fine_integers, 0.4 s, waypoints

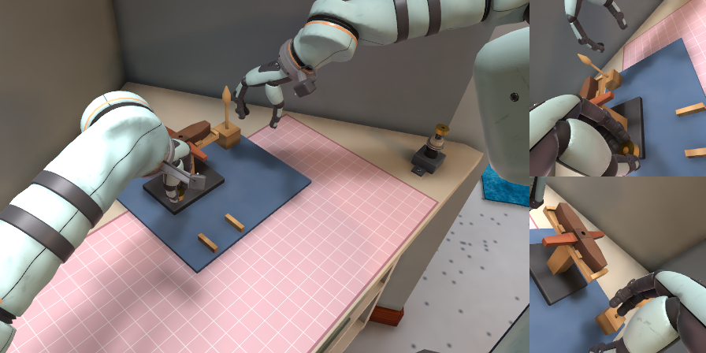R 611 -141 137, 0 0 -100, 92 39 0, 44, tips 13 11 105, 20 68 106, 6 68 106. L 567 49 106, 0 1 -100, -65 76 0, 13, tips 13 -25 105, 18 -52 105, 3 -50 106. Camera 168 254 566, 52 -50 -69, -64 -77 7
61114,-14082,13693,-17326,-26158,-25,4418,1277,1094,10492,2000,6786,10586,561,6759,10550,56711,4899,10617,-10883,29437,70,1346,1294,-2479,10471,1762,-5187,10534,289,-4983,10564

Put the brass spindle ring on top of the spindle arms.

61114,-14104,13673,-17452,-26099,26,4491,1286,1081,10493,1998,6804,10587,557,6739,10548,61786,1287,15438,-13882,28193,89,27,1377,-4093,9957,1720,-4280,10208,347,-4413,10336
